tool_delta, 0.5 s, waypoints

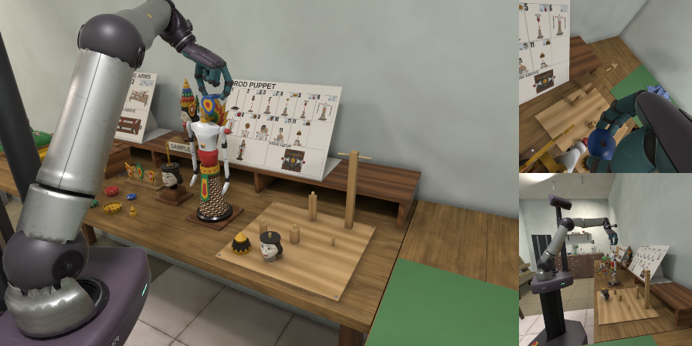R -129 206 968, 1 100 1, 98 -1 -18, 33, tips 16 22 124, 24 68 125, 6 71 125, -10 43 56, -22 42 51. Base. Camera 592, -2 42 91, 100 4 0

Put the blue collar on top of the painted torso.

R515459528501500500485t501522494i498489497m501488496r500500500l500500500
